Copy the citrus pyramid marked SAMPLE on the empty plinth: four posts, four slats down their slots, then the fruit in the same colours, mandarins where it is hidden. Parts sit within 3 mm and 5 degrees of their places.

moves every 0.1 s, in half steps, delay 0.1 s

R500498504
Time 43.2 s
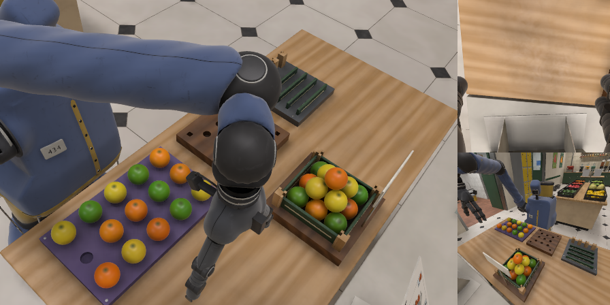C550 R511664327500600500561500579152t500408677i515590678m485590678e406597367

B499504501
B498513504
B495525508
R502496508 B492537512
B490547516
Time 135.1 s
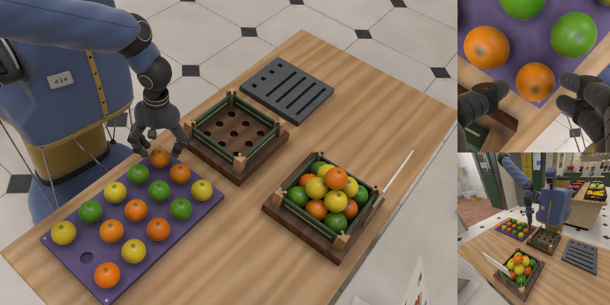C550 R468721425499600500401499511058t500459676i515539678m485539678e381581379

R500534504
R498520503
R499508502
hold
hold
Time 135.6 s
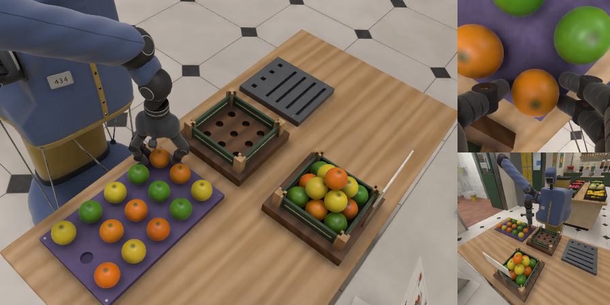C550 R468728426499600500401499511058t500459676i515539678m485539678e386584377

Rt500504500i500495500m500496500
Rt500505500
Rt500505500i500495500m500495500
Rt500505500i500495500m500495500
Rt500502500i500498500m500498500
Rt500507498i500494498m500495499
Rt500513497i500490498m500491498
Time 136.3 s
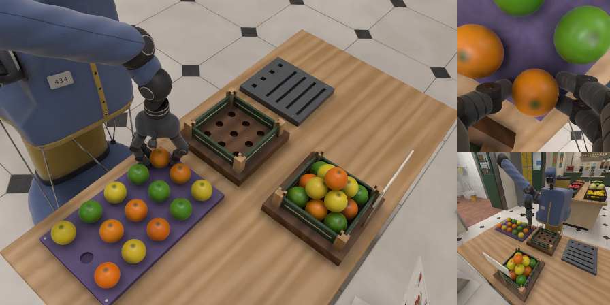C550 R468728426499600500401499511049t500464677i515535678m485536678e386584377

Rt500514496i500490497m500490497
R501496503t500514497i500489498m500489498
R501486503i500488498m500489498
R502468505
R512442511500502500500
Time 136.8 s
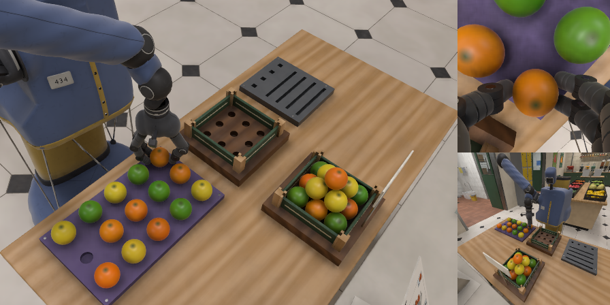C550 R468725426499600500401499511045t500466676i515533678m485534678e384583378

R528422520e485472531
R558422540498504499500e515470547
R587434558499508497500e551480556
R605458571499510497500e580494557
R612480574499512497500e597506557
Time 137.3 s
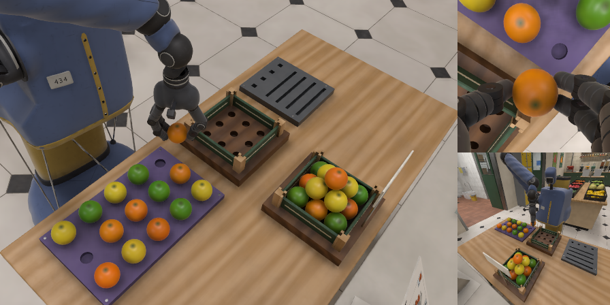C550 R483709435501600499401501515045t500466676i515533678m485534678e387577388

R614498575499512497500e606516557
R615506576500512496500e606522557
R614510575500512496500e604526561
R610512573500512496500e598530562
R598516567500510496500e586534555
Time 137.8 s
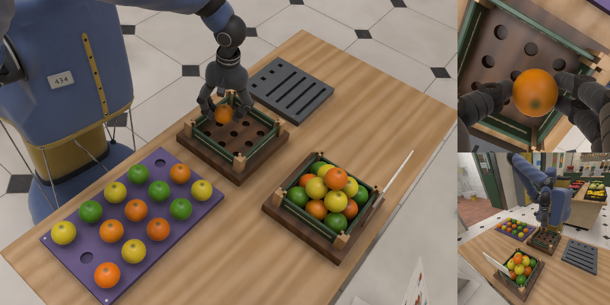C550 R516710456502600498404502527045t500466676i515532678m485534678e420582409

R580522554500506496500e571532545
R549524535500504496500e548526525
R522522517e527520506
R504514505e512512495
Re504506493
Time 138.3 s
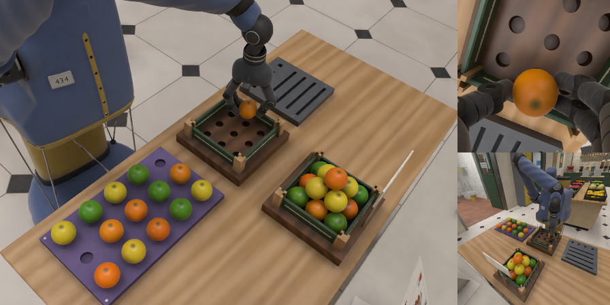C550 R529715464503600498405504531045t500466676i515532678m485534678e432588416

hold
hold
hold
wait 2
R498498499
hold
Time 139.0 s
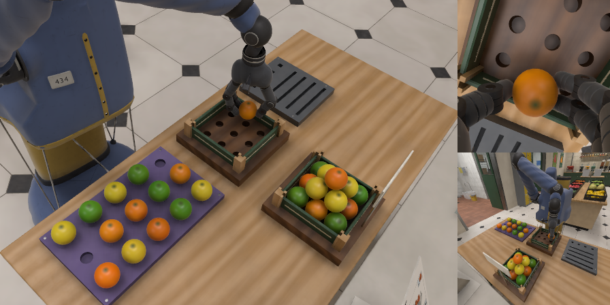C550 R528715464504600498405504531045t500466676i515532678m485534678e432588415

hold
hold
R501508503
R502522501499498502500
R501528498
R500528500
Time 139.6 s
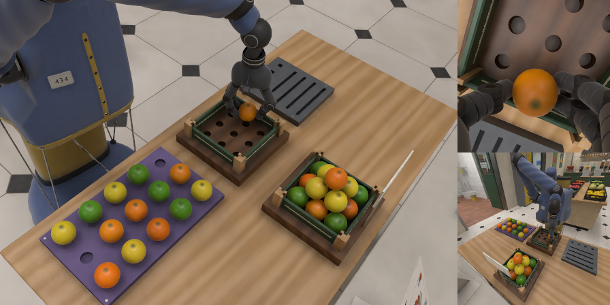C550 R529719464503600498405503530045t500466676i515532678m485534678e434590415

R499520502
R499512502
R499504502
hold
hold
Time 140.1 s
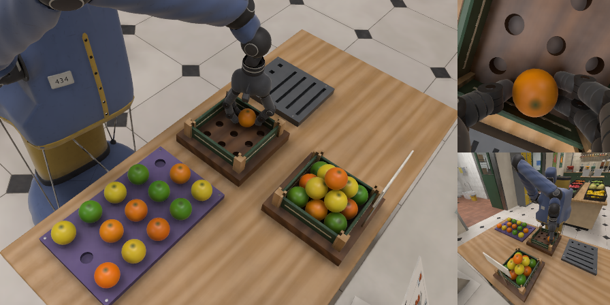C550 R529723463503600498405503530045t500466676i515532678m485534678e435592414

Rt500510498i500493498m500493499
R499496502t500503499i500498499m500498499
R499490502t500499500i500501500m500501500
R499484502t500498500i500502500m500502500
R499474502t500497500i500503500m500503500
R497464501t500497500i500503500m500503500
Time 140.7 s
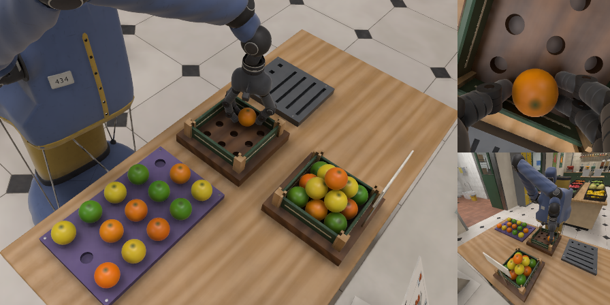C550 R529721464503600498405503530050t500463677i515535678m485536678e434591415

R491454495
R479450488500498500500i500502500m500501500
R453452469e446468479
R428460448499496502500e427464459
R408476435e417472439
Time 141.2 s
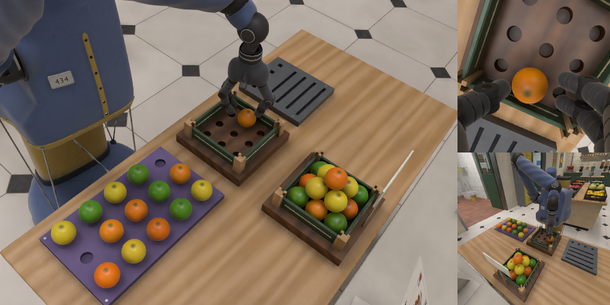C550 R524711460503600498404504529055t500461677i515538678m485538678e426585413

R401490428501496503500e415480431
R397500426501494503500e413486430
R399504427500492504500e415490434
R398508429500494504500e415494439
R400508430500494504500e412496444
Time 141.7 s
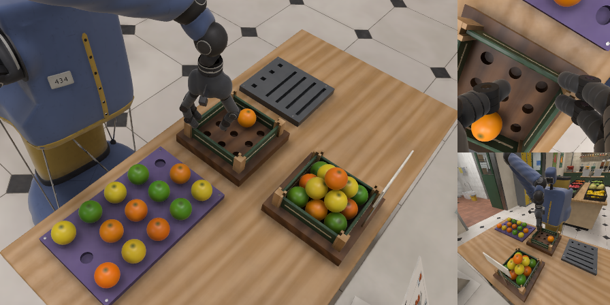C550 R498708441503600499403503524055t500461677i515538678m485538678e402579395

R399508427500494504500e409498446
R399508427498494503500e407502450
R401508428498494503500e406504454
R405510433e408506460
R418514442500498504500e423508466
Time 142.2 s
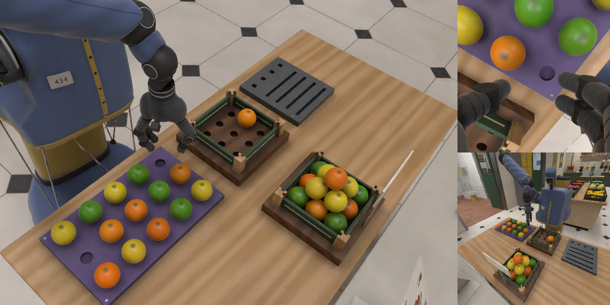C550 R468711419501600499402501518055t500461677i515538678m485538678e370579378

R434516454498498503500
R460518473498498503500
R480516486
R493510496
hold
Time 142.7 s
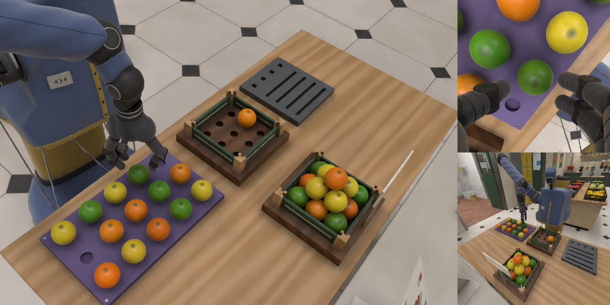C550 R455716410500600499401500517055t500461677i515538678m485538678e362581373

hold
hold
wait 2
R503496504
hold
hold
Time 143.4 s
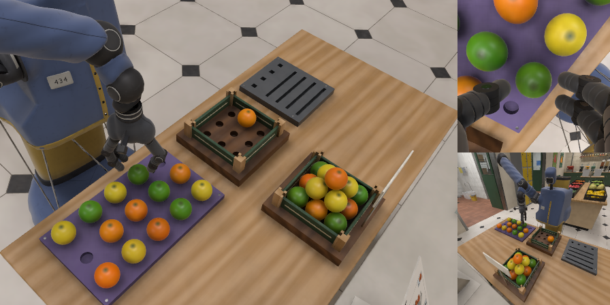C550 R455716410499600499401499517055t500461677i515538678m485538678e362581374

hold
R502518505t500498500i500502500m500501500
R505536507
R504546505e529520482
R500544504m500501500e524520481
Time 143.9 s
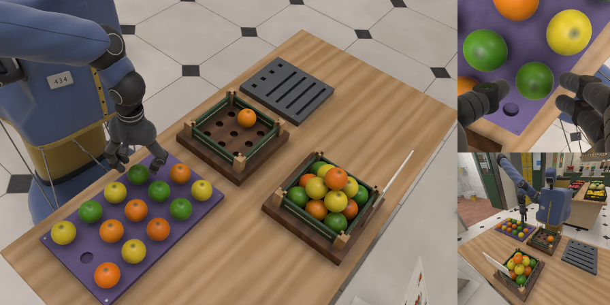C550 R456721411499600499401499517057t500459677i515539678m485539678e367584372

R498534503e516516484
R501522503501500498500e511512488
R501510503
hold
hold
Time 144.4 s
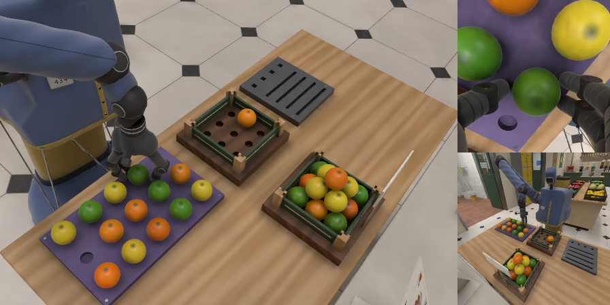C550 R456728411499600500401500517058t500459677i515540678m485539678e370586370

hold
Rt500505500i500495500m500495500
hold
Rt500505500i500495500
Rt500505500i500500499m500500501
Rt500503500i500498500m500498500
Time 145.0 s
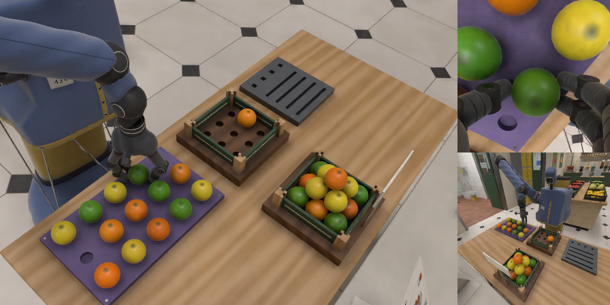C550 R456728411500600500401500517050t500463677i515536678m485536678e370586370

Rt500507498i500493498m500494498
Rt500511497i500488498m500489497
Rt500513496i500488497m500489497
R501490503t500513497i500488498m500489498
R501480503t500513497
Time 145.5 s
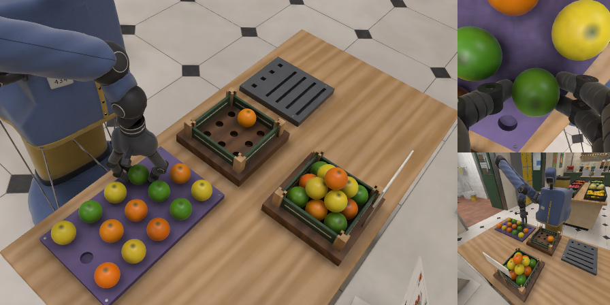C550 R456728411500600500401500517046t500466676i515534678m485534677e370586370

R505462507500498500500
R510442515500496500500
R527426534499490497500e484470532
R547422554498480492500e501466544
R567434572498472487500e519474540
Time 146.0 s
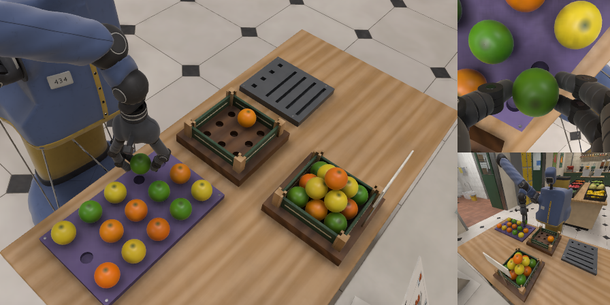C550 R459717414501600500401501513045t500466676i515533678m485533677e366581374

R577454583500464484500e533484530
R583472586502458480500e542496519
R585484589506452478500e544506507
R585492589507450476500e549516495
R586496588509448475500e553526487
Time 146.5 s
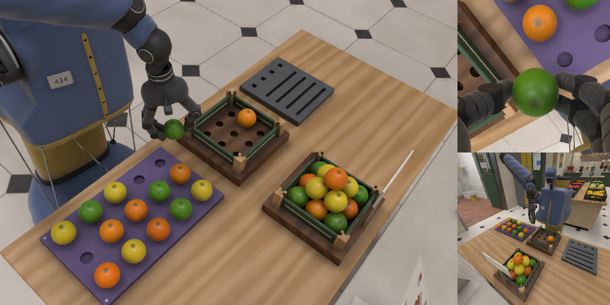C550 R482706438517598504405517475044t500466676i515533678m485533677e379577384

R588500589511448476500e557534480
R588504589513450477500e565540479
R586506588514454480500e571544480
R585512585514458483500e579548482
R577520575512466486500e579550487
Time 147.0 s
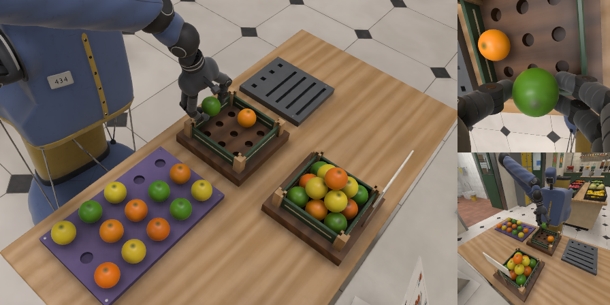C550 R505707461528593524430537439044t500466676i515533678m485533677e398585383

R562530560510476490500e571548492
R539534540508486493500e553540491
R519532520505494496500
R505520507502498497500
hold
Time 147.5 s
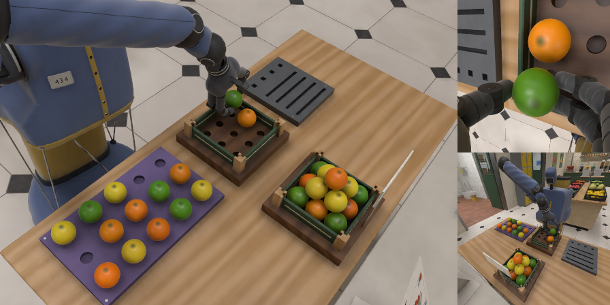C550 R517714473528590534442544431044t500466676i515533678m485533677e410592382

hold
R501500503
hold
hold
R500506504
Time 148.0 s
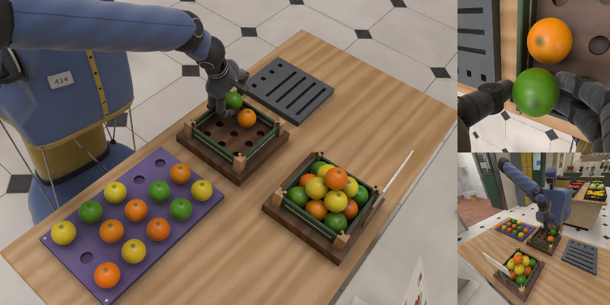C550 R517715473529589535443545431044t500466676i515533678m485533677e411593382

R501514507
R503518506
R503516504
R499512502500502500500
R498508503
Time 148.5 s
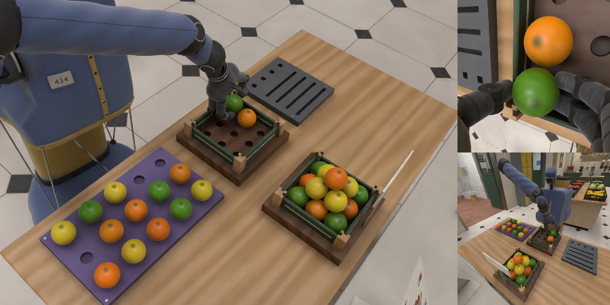C550 R517719473529589535443545431044t500466676i515533678m485533677e413595381

R498504503500500500500
hold
R501498503
hold
Rt500510498i500492499m500493499
R499498502t500503499i500497499m500498499
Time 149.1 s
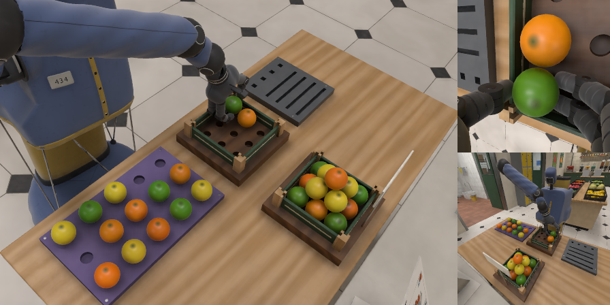C550 R517720474529589535443545432044t500466676i515534678m485533678e414596381

R499496502t500499500i500501500m500501500
R498492499t500498500i500502500m500502500
R498488499t500497500i500503500m500503500
R498478499t500496500i500504500m500504500
R497466498t500495500i500504500m500505500e481486501
R489456487499502502500m500503500e468478500
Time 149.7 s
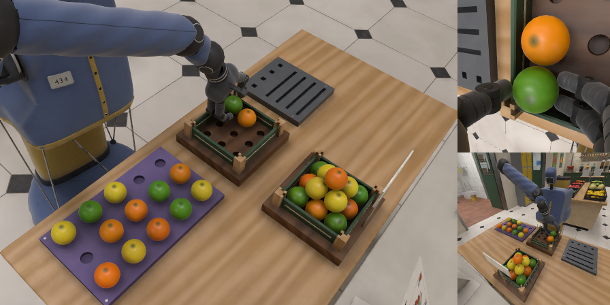C550 R517717473529589535443545432054t500462676i515538678m485537678e410594381

R479452472498508503500t500498500i500501500
R462462442494516506500
R443478413490526510500e425470490
R434492396487534515500e426466497
R430502392485538519500e436468503
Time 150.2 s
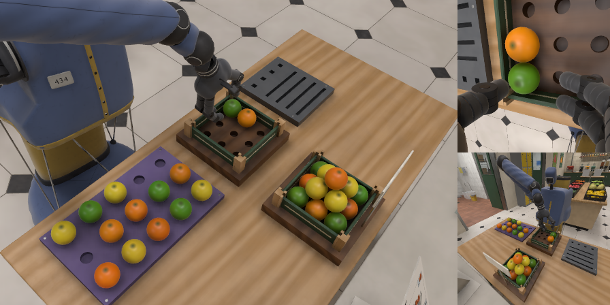C550 R507708457529592526431539439058t500459676i515540678m485539678e393586379

R431506390485542522500e444472505
R429510389485544523500e454478508
R430508387486546524500e461482508
R430508387490544526500e466486504
R430508387491542525500e469492498
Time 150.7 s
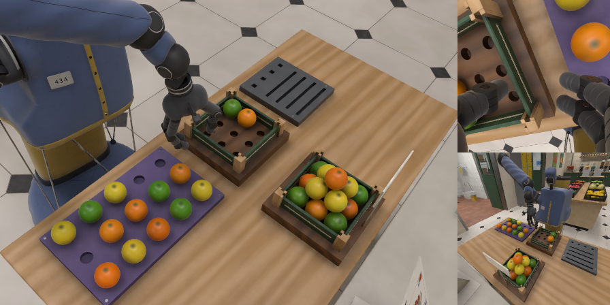C550 R490710430519598508408520465058t500459676i515540678m485540678e381581379

R433510391492538523500e473498494
R440512402494532519500e478502490
R451516420496524516500e486506488
R469520448496514511500e497508489
R485520473497506505500e507508492
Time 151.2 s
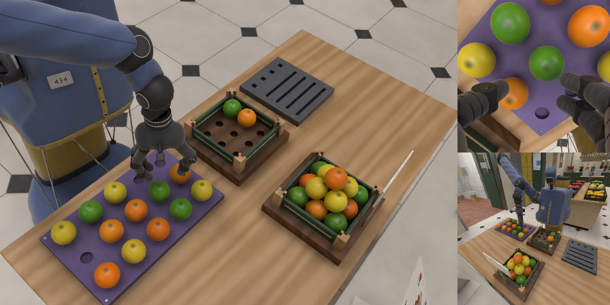C550 R472714401501600500400501497058t500459676i515540678m485540678e371582375

R495512493498502503500
R498502499
hold
hold
R501516503
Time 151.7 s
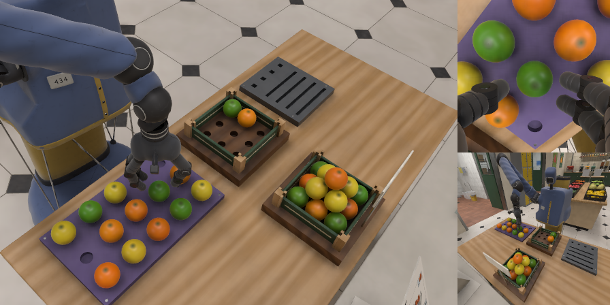C550 R471716398499600500400499498058t500459676i515540678m485540678e372582375

R502534505
R502546505
R501544503
R499532502e515514490
R498520503498500499500e510508494
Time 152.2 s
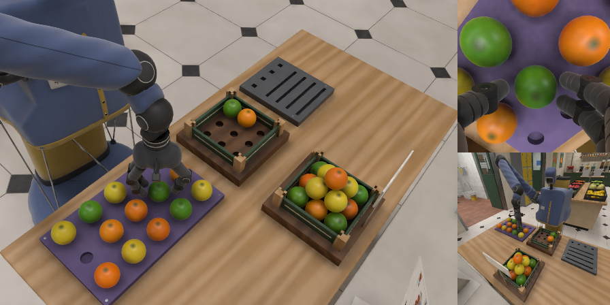C550 R471726398499600500400499498058t500459676i515540678m485540678e378587371

R500508504e505506496
hold
hold
hold
Rt500504500i500496500m500497500
Rt500505500i500495500m500496500
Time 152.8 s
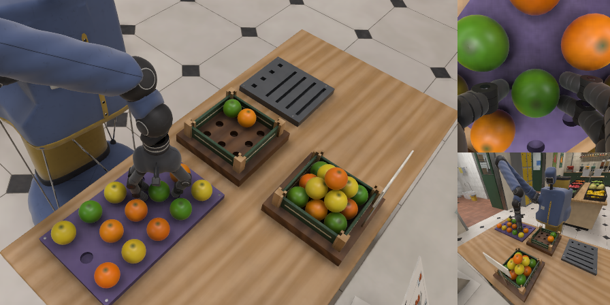C550 R471728399499600499400499498058t500459676i515540678m485540678e378587371

Ri500495500m500496500
Rt500505500i500495500m500496500
Rt500500501i500499500m500501500
Rt500505499i500496499m500497500
Rt500510497i500492498m500493499
Rt500514496i500489497m500490498
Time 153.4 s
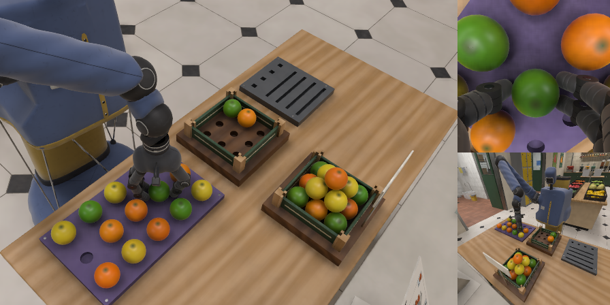C550 R471728399499600499400499498049t500464677i515535678m485536678e378587371

R501496503
R501486503t500513497i500488498m500489498
R502472505t500513497
R508450511501498498500
R519434520501496498500
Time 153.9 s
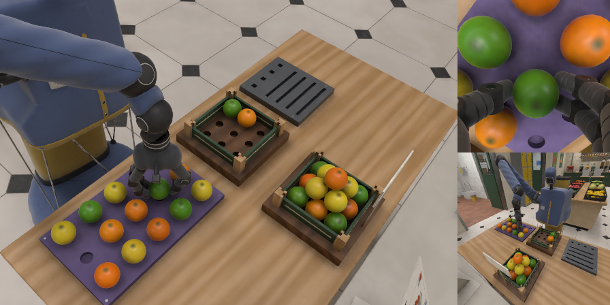C550 R471724399500600499400500498045t500466676i515533678m485534678e377586372

R541428537500492496500e500472532
R564432557500488491500e518476538
R582448571502482485500e531488527
R589466578502478480500e538500514
R591484579503474479500e545510505
